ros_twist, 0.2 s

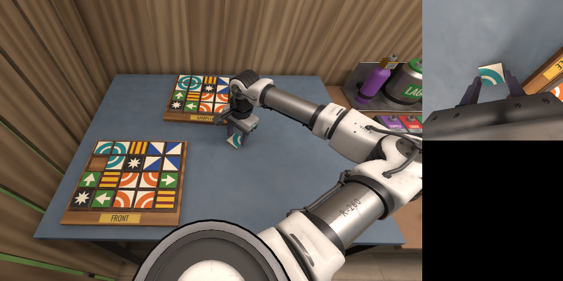R 703 -90 30, 1 0 -100, 70 71 1, 52. Base. Head 0 52. Camera 245 0 595, 62 0 -79, 0 -100 0

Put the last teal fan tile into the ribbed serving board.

twist: {linear: {x: -0.002, y: 0.007, z: -0.035}, angular: {x: 0.00, y: 0.00, z: 0.00}}
gripper: {position: 0.064}
cmd_vel: {linear: {x: 0.000, y: 0.000}, angular: {z: 0.00}}
head: {pan: 0.00, tilt: 0.00}
